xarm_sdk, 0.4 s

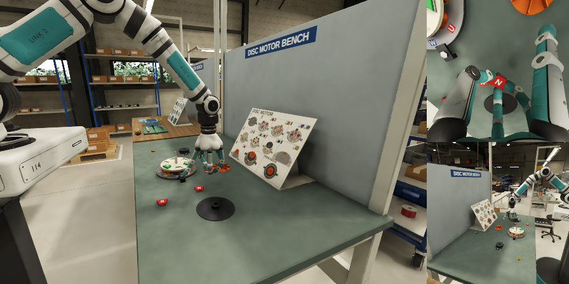R 589 193 70, 1 -1 -100, 49 -87 1, 24, tips 0 -20 146, 100 -33 140, 12 16 146, -12 16 146, -95 -31 143. Base. Camera 478 -500 389, 17 94 -28, 98 -19 -1
arm.set_servo_cartesian([589.1, 192.7, 69.9, 179.5, -0.1, 29.0])
arm.set_gripper_position(131)
arm.move_thumb(0.0, -19.6, 145.8)
arm.move_index(100.1, -33.0, 139.8)
arm.move_middle(12.4, 16.5, 146.2)
arm.move_ring(-12.2, 16.2, 145.6)
arm.move_little(-95.1, -31.0, 143.1)
base.move(0.0, 0.0, 0.0)

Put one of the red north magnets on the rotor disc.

arm.set_servo_cartesian([508.6, 281.1, 77.0, 180.1, 0.0, 63.9])
arm.set_gripper_position(52)
arm.move_thumb(0.0, -13.2, 142.6)
arm.move_index(99.5, -32.5, 140.7)
arm.move_middle(7.4, 9.7, 142.5)
arm.move_ring(-8.7, 11.9, 143.2)
arm.move_little(-99.5, -32.5, 139.4)
base.move(0.2, 0.1, 0.0)
